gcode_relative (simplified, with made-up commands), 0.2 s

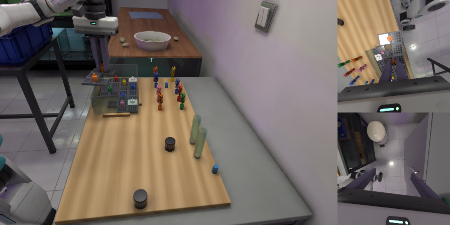R 460 -420 233, 0 0 -100, 0 -100 0, 128. L 270 441 185, 0 -1 -100, -100 -2 0, 14. Base. Camera 542 -206 486, -3 81 -59, 100 8 6

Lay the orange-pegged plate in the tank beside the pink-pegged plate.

T2 G91 G1 X-4.5 Y25.3 Z-18.6 A0.3 B0.1 C8.0 S0.5
